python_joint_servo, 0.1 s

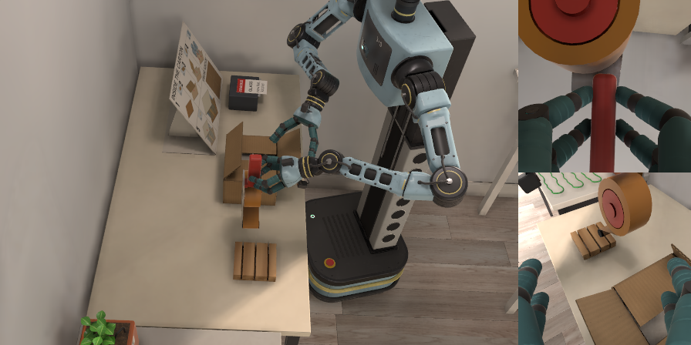R joints 34 19 -77 122 2 -66 135, 379 128 261, 57 59 -58, 72 -70 0, 112, tips 19 -66 131, 19 66 131, -19 66 131, -19 -66 131. L joints -6 72 -15 126 15 -28 -31, 534 267 315, 88 -26 -40, 25 96 -9, 15, tips 19 15 130, 19 -16 131, -19 -16 131, -19 15 130. Torso joints 812. Base. Camera 850 1288 1609, -19 -61 -77, -97 24 6
right.servo_j([0.589, 0.330, -1.348, 2.123, 0.030, -1.150, 2.355])
right.gripper.move(0.112)
right.move_thumb(0.019, -0.066, 0.131)
right.move_index(0.019, 0.066, 0.131)
right.move_middle(-0.019, 0.066, 0.131)
right.move_ring(-0.019, -0.066, 0.131)
left.servo_j([-0.099, 1.256, -0.264, 2.204, 0.270, -0.495, -0.545])
left.gripper.move(0.015)
left.move_thumb(0.019, 0.015, 0.130)
left.move_index(0.019, -0.016, 0.131)
left.move_middle(-0.019, -0.016, 0.131)
left.move_ring(-0.019, 0.015, 0.130)
torso.move(0.812)
base.move(0.000, 0.000, 0.000)

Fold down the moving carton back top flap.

right.servo_j([0.591, 0.328, -1.347, 2.118, 0.035, -1.150, 2.353])
left.servo_j([-0.093, 1.258, -0.267, 2.201, 0.277, -0.492, -0.546])
left.gripper.move(0.000)
left.move_thumb(0.019, -0.010, 0.117)
left.move_index(0.019, 0.024, 0.103)
left.move_middle(-0.019, 0.024, 0.102)
left.move_ring(-0.019, -0.022, 0.106)
